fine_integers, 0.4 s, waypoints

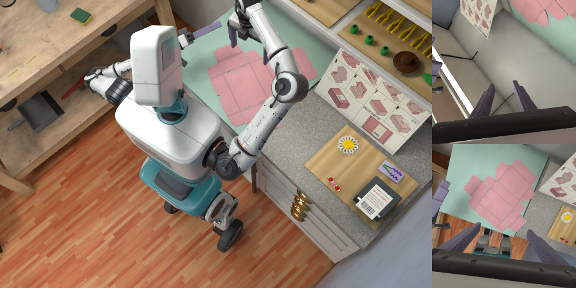R 437 -49 352, 0 0 -100, 0 -100 0, 128. L 531 172 267, 81 -56 16, 46 46 -76, 50. Base. Camera -258 -545 1530, 26 30 -92, 58 -81 -10
43722,-4891,35239,-31411,-1,-7,12800,53104,17156,26667,-2072,15172,-12086,5002,0,0,0

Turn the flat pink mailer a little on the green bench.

42912,-5478,30239,-31408,7,-4,10701,51766,8777,19667,6815,14321,-8775,5002,-3,-2,1
